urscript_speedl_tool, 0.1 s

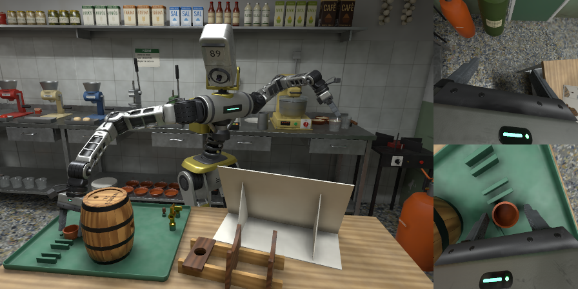R -495 568 824, -11 95 -30, -94 0 34, 76. L 606 236 1360, 58 78 -22, -35 0 -94, 110. Base. Camera 1403, 0 29 96, 100 -2 0

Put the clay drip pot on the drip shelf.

speedl(in_tool([0.000, 0.000, 0.000, 0.00, 0.00, 0.00]), a=5) # right
rq_move(79) # right
speedl(in_tool([0.000, 0.000, 0.000, 0.00, 0.00, 0.00]), a=5) # left
rq_move(0) # left
set_base([0.000, 0.000, 0.00])
